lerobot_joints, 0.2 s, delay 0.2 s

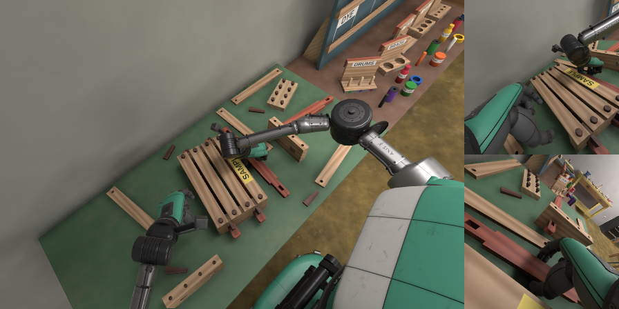R joints 98 22 -104 76 74 -107 149, 557 -170 21, -1 1 -100, -11 -99 -1, 46, tips 15 16 125, 24 76 126, 6 77 126, -10 40 66, -22 39 60. L joints 88 68 -75 120 83 -49 35, 501 118 158, -6 -36 -93, -91 41 -10, 37, tips 15 -11 124, 15 -82 125, 6 -44 74, -10 -41 65, -21 -39 59. Torso joints 201. Base. Camera 230 175 828, 41 -32 -85, -68 -73 -6
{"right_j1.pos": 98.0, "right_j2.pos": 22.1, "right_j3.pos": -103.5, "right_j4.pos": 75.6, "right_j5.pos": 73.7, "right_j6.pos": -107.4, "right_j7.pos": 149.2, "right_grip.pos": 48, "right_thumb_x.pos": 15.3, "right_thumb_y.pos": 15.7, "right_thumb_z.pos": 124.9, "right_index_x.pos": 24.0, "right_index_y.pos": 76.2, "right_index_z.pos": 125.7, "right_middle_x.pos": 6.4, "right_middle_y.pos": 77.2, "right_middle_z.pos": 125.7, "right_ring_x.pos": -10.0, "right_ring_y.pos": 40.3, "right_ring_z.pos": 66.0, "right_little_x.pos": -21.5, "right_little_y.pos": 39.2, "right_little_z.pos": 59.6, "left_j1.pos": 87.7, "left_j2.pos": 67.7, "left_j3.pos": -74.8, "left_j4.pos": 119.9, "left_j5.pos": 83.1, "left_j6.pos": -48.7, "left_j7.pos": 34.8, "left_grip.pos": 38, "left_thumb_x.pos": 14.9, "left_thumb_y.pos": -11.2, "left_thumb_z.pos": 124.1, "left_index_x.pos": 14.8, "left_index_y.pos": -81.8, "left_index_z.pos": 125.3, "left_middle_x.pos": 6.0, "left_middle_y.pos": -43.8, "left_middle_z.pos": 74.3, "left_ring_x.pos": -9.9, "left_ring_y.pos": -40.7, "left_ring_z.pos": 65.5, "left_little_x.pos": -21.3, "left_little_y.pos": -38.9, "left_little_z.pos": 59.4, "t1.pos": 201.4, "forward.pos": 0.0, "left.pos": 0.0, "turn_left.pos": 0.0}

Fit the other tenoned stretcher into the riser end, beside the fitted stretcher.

{"right_j1.pos": 97.6, "right_j2.pos": 22.5, "right_j3.pos": -103.4, "right_j4.pos": 75.8, "right_j5.pos": 73.4, "right_j6.pos": -106.9, "right_j7.pos": 149.2, "right_grip.pos": 21, "right_thumb_x.pos": 15.3, "right_thumb_y.pos": 23.8, "right_thumb_z.pos": 124.9, "right_index_x.pos": 24.0, "right_index_y.pos": 69.2, "right_index_z.pos": 125.7, "right_middle_x.pos": 6.4, "right_middle_y.pos": 67.4, "right_middle_z.pos": 125.7, "right_ring_x.pos": -10.0, "right_ring_y.pos": 40.4, "right_ring_z.pos": 65.9, "right_little_x.pos": -20.9, "right_little_y.pos": 39.2, "right_little_z.pos": 59.2, "left_j1.pos": 87.7, "left_j2.pos": 67.7, "left_j3.pos": -74.8, "left_j4.pos": 119.9, "left_j5.pos": 83.1, "left_j6.pos": -48.7, "left_j7.pos": 34.8, "left_grip.pos": 38, "left_thumb_x.pos": 15.1, "left_thumb_y.pos": -11.8, "left_thumb_z.pos": 124.1, "left_index_x.pos": 14.8, "left_index_y.pos": -82.0, "left_index_z.pos": 125.3, "left_middle_x.pos": 6.0, "left_middle_y.pos": -43.8, "left_middle_z.pos": 74.4, "left_ring_x.pos": -9.9, "left_ring_y.pos": -40.8, "left_ring_z.pos": 65.2, "left_little_x.pos": -21.1, "left_little_y.pos": -38.9, "left_little_z.pos": 59.5, "t1.pos": 201.3, "forward.pos": 0.0, "left.pos": 0.0, "turn_left.pos": 0.0}
